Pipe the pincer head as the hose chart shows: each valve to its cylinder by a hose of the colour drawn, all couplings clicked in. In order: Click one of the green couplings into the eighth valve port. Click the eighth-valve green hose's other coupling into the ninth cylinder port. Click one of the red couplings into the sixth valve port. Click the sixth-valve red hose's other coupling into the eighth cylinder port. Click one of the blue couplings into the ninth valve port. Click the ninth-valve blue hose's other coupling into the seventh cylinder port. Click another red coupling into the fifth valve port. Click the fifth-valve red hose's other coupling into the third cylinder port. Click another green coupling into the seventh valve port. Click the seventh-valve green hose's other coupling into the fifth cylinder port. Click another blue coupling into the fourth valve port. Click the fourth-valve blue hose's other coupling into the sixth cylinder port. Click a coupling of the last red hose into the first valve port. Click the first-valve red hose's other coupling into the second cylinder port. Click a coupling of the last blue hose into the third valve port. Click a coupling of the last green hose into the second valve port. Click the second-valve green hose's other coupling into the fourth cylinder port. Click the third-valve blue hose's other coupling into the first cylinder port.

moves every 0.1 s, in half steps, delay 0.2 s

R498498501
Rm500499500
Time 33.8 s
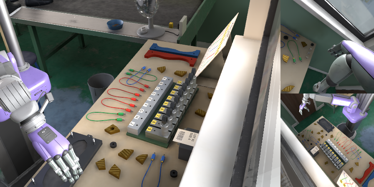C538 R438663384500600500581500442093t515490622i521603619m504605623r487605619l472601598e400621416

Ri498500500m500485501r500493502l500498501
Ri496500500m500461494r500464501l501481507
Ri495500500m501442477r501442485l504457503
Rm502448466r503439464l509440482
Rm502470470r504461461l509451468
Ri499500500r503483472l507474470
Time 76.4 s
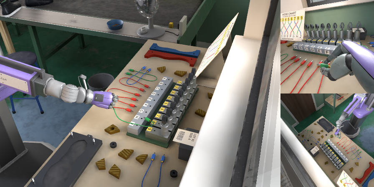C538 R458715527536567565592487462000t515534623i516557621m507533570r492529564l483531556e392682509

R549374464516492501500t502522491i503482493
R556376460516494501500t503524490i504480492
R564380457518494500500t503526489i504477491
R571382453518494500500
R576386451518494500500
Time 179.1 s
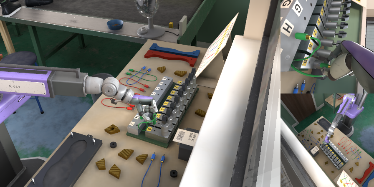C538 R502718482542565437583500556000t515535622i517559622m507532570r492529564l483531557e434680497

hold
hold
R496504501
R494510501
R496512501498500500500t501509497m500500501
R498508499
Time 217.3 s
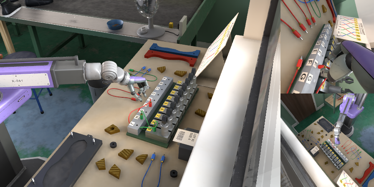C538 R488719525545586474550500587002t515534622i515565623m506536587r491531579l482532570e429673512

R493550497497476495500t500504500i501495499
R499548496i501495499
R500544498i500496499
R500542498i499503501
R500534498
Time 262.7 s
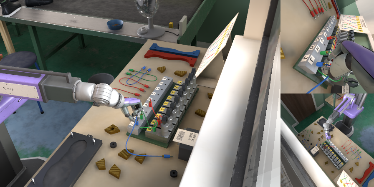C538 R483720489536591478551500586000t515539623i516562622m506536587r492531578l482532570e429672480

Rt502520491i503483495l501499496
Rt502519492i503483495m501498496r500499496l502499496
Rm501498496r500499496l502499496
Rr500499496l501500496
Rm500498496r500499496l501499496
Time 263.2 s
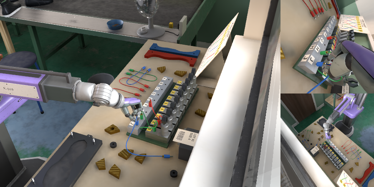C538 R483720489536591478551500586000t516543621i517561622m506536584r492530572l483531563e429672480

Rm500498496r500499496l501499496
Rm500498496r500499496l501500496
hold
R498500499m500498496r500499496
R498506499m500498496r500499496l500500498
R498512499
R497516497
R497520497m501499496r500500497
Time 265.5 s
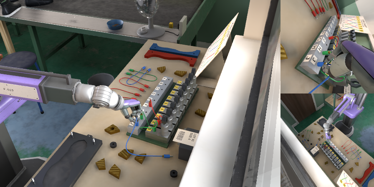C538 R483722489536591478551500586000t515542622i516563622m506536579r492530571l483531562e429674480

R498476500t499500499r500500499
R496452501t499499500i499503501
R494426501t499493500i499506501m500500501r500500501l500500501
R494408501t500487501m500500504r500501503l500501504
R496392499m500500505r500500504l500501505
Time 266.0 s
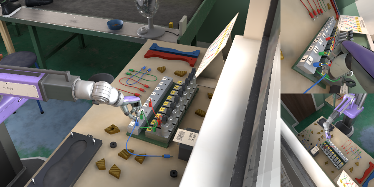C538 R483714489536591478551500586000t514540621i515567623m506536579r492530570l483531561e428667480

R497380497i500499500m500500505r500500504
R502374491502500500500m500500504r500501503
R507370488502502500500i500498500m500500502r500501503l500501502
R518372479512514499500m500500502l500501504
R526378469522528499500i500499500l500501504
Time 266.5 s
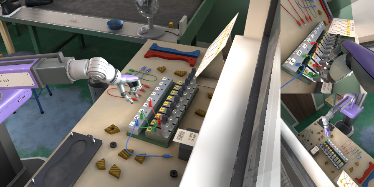C538 R483684489536591479551500586008t514529622i515568623m506536586r492531576l482532567e429642479

R534396459531538499500l500500503
R539422454534542498500r499500501
R540448450536546498500
R539466448536546496500
R537482448536546496500
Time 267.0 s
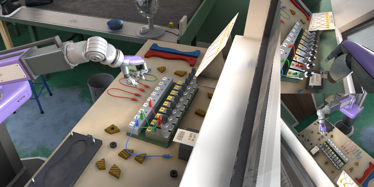C538 R491661480531595491575481563008t514529622i515567623m506536587r491531579l482532570e434626470

R535492449536546496500
R531502450536546498500
R528508450536546498500
R522510452536548498500
R516510453534546496500
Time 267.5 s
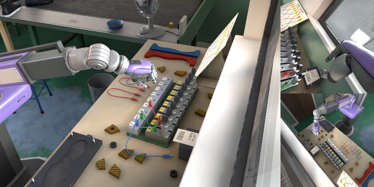C538 R500660468533594509592466521008t514529622i515567623m506536587r491531579l482532570e437629462

R512514454534546496500
R508518457534546498500
R503520458534546498500
R499526461534546498500
R496536464534546498500
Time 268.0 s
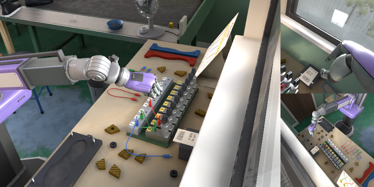C538 R504663457541588523590466473008t514529622i515567623m506536587r491531579l482532570e435636459

R496544466534546498500
R493560469534546498500
R491576471534546498500
R490596476534544498500
R491614479533544499500
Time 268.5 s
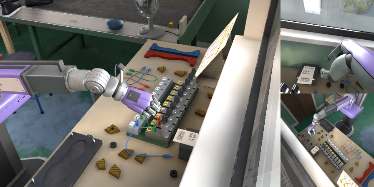C538 R504676449553579531570480432008t514529622i515567623m506536587r491531579l482532570e433648459

R494626483529538500500
R495630489525532500500
R496624493516522500500
R497614497508514500500
R498598499
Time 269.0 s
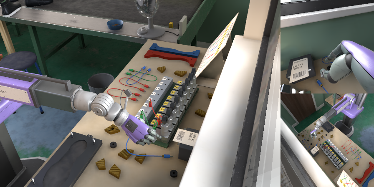C538 R504706445563571532547498412008t514529622i515567623m506536587r491531579l482532570e433673462

R500584500
R500570500
R500556500
R498534500
R498514500
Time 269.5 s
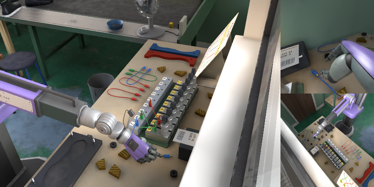C538 R504727445564571531544499410008t514529622i515567623m506536587r491531579l482532570e434691462

hold
hold
hold
R507506513498518500500
R518514527494534501500
R525516535492542500500
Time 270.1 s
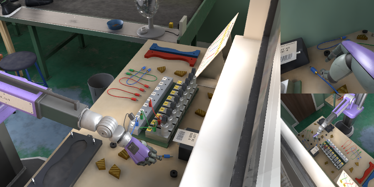C538 R504730446564571528541499409008t514529622i515567623m506536587r491531579l482532570e435693464

R526514533489540498500
R530518524491528498500
R531524511t500502500i500497500
R524526505t501503499i501496499m500500499r500500499
R513524501t501508498i501491499m500499497r500500497l501500498
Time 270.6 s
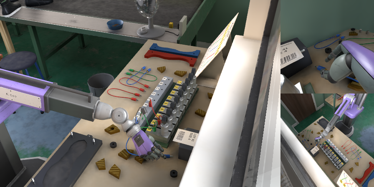C538 R513736452569572506515493401007t515529622i515566623m506536587r491531579l482532570e446698480

R504522501t501500500i500501500m500501500r500500499l500500501
R500520500t500504499i500497500m500500499r500500498l501500499
Rt499508498i501491498m500499496r501499496l501500497
R500506498500500500500t498512496i502484496l502499496
R500488498500500498500t498512496i502485496m500498496r500499496l502499496
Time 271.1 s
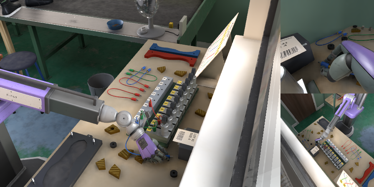C538 R514739452570572506516493401000t519535620i516562622m506536585r491531577l482532569e448702481

R498466499499500496500t498513496i503485496m500499496r500499496l501500496
R490434500496498493500t498512497i502488497m500499496r500499496l501499496
R479412505492496494500t499508498i501493498m500499496r500499496l501499496
R468400512480486503500t500507499i500495499m500499496r500499496l501500496
R462404515468478514500t501508498m500499496r500499496
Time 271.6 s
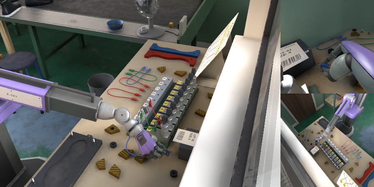C538 R511726453572569505518489402000t515534622i517558622m506533577r492529570l484530561e445695481

R472434511474482512500t501510497i501493498m500499496r500499496
Rt501512496i501491498m500499496r500500496l500500498
R498496500498498500500t502513496i502489497m500500496
Rt501507497i501493498r500500497
Rt502506498i501494499m501500500r500501498l500500501
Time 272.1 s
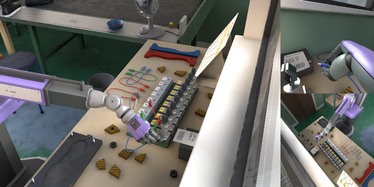C538 R507716455567575501528477407000t514535622i516559622m507532572r492528566l483531557e439684483

Rt501506498
R496494501498498500500m500500502l501500502
R484474510486490509500l501500502
R470452521470478519500
R465444533459470526500
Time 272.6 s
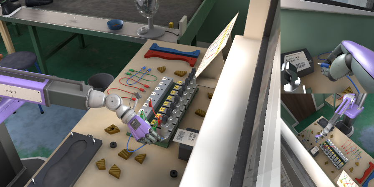C538 R506715455565576501531474409000t515535622i517559622m507532572r492529565l483531558e438683484

R466450539457468528500
R473456543457468528500t501508497r499500499
R476460549457466526500t501507498
R483466551459466526500
R486470553459464526500
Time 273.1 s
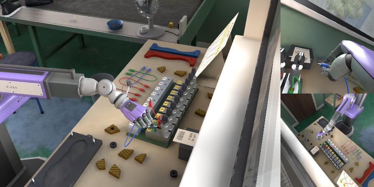C538 R498703465547587485561456435000t515535622i517559622m507532573r492529566l483531558e430672491

R492474555459464526500
R497478558456464525500
R504480561458464524500
R510482561458464524500
R516484562458464524500
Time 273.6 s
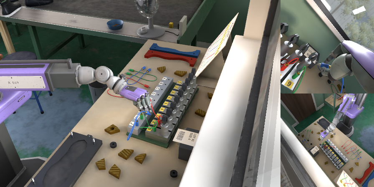C538 R497697479535587465586455475000t515534622i517559622m507532573r492529566l483531558e429666501

R523488562458464524500t501508497
R531496563458464524500t501507498
R535506562460464524500t502509497i501493498
R540526556461464526500t502510497i501491498m500500499r500500498l501500500
R540546550461464527500t502512496i501489497m500500498r500500497
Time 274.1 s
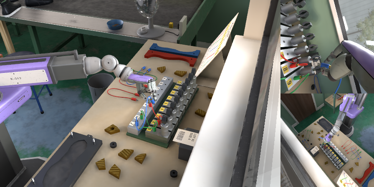C538 R504696496532576443595476521000t515535622i517559622m507532573r492529566l483531558e436663513

R538568540471472525500t502513495i502488496
R531580528480482521500t502515494i502486496
R522580513490490517500m500500499l500501500
R512570506497496513500i502485495
R506552501500500508500
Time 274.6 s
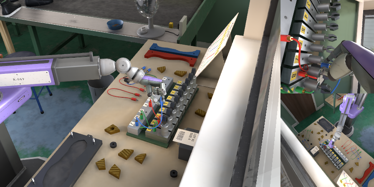C538 R512712503530569433592500540000t515535622i516559622m507533571r492529565l483531557e448674520

R502536500501500506500
R500518500t501513495i502488496
Rt501508497i501493498
Rt501506498i501495499m500500501
Rt501506498i501494499l501500502
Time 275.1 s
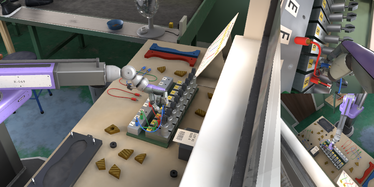C538 R513721503526570434591504541000t515535622i516559622m507533570r492529564l483531557e451680520

Rm500500502r499500500
Ri501493498m500500502l501500503
hold
R498500499
R496504501495500495500
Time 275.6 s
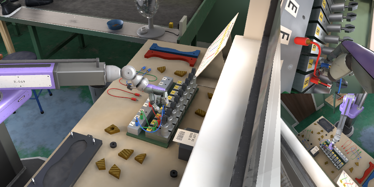C538 R513721503526570434591504541000t515535622i516560622m507533573r492529566l483531558e451680520

R496508501494500493500
R497508503495500495500
R500506498
R500506498
hold
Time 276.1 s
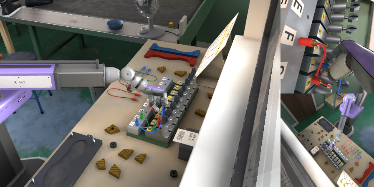C538 R513723504529567431591503540000t515535622i516560622m507533573r492529566l483531558e450683522

R498502499
R498502499
hold
hold
R498500499
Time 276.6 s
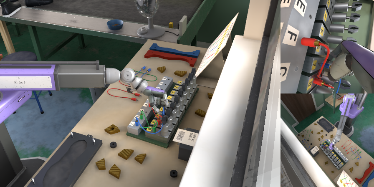C538 R513724503528567431591503540000t514535622i516560622m507533573r492529566l483531558e450684522

R498502499
R498504499
R498504499t501508498i501492498l501500501
R498506499t502509497i502490498m500500499r500500498l501500500
R497508497t503511496i502488497m500500498
Rt503512496i502486496r500500497l501500499
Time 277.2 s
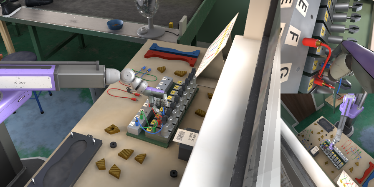C538 R513725504529567431591503540000t513536621i516560622m507533573r492529566l483531558e450685522

R497504497t503513495m500500498
R497504497t503514495i502486496
Rt504514495
hold
hold
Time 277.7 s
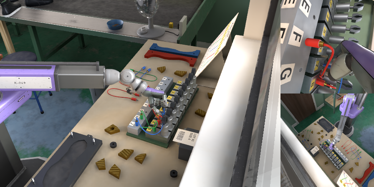C538 R513725504529567431591502541000t513536621i516558621m507533570r492529564l483531557e449685522

R499500494t503511496i501490497r500500499
R501498494t501504499i500497499
R500494492t499500500i500501500r499500500l499500500
R500494492t500499500r499500500l499500500
R499494494i500501500r499500500l501500500
